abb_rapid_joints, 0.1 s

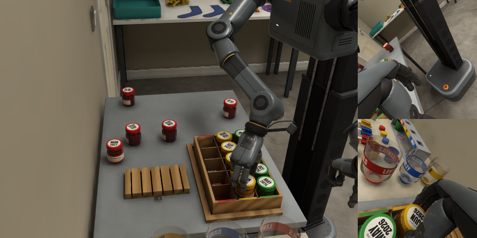R joints 64 -3 -94 73 25 -61 84, 453 267 100, 0 0 -100, 89 46 0, 47, tips 17 15 124, 26 78 125, 6 77 125, -14 42 56. L joints -28 107 -14 110 140 -59 -125, 262 441 128, 0 0 -100, 30 95 0, 60, tips 16 -8 124, 27 -85 125, 6 -85 125, -13 -40 67. Torso joints 758. Camera 956 889 793, -36 -77 -53, -91 42 0
T_ROB_R: MoveAbsJ [64.4,-2.7,-94.5,73.5,24.7,-60.8,84.4], vmax, fine, tool0;
T_ROB_R: g_MoveTo 46.7;
T_ROB_R: Set_thumb [17.1,14.6,123.7];
T_ROB_R: Set_index [26.4,78.1,124.9];
T_ROB_R: Set_middle [5.6,77.3,124.9];
T_ROB_R: Set_ring [-13.5,42.3,56.3];
T_ROB_L: MoveAbsJ [-28.3,107.4,-13.6,109.8,139.5,-59.0,-124.5], vmax, fine, tool0;
T_ROB_L: g_MoveTo 59.9;
T_ROB_L: Set_thumb [16.3,-8.4,123.6];
T_ROB_L: Set_index [27.0,-84.6,125.2];
T_ROB_L: Set_middle [5.6,-85.0,124.8];
T_ROB_L: Set_ring [-13.1,-40.4,66.6];
Set_torso [757.5];

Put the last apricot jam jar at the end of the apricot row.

T_ROB_R: MoveAbsJ [66.1,-3.4,-98.0,71.7,26.0,-58.1,87.5], vmax, fine, tool0;
T_ROB_R: g_MoveTo 32.0;
T_ROB_R: Set_thumb [18.8,34.8,120.5];
T_ROB_R: Set_index [25.5,68.0,123.6];
T_ROB_R: Set_middle [5.6,66.3,122.4];
T_ROB_R: Set_ring [-13.3,41.9,57.0];
T_ROB_L: MoveAbsJ [-28.5,107.9,-13.6,109.9,140.1,-58.8,-124.8], vmax, fine, tool0;
T_ROB_L: g_MoveTo 60.2;
T_ROB_L: Set_thumb [16.4,-8.3,123.6];
T_ROB_L: Set_index [26.6,-84.8,125.2];
T_ROB_L: Set_middle [5.6,-85.2,124.8];
T_ROB_L: Set_ring [-13.2,-40.4,66.7];
Set_torso [756.6];
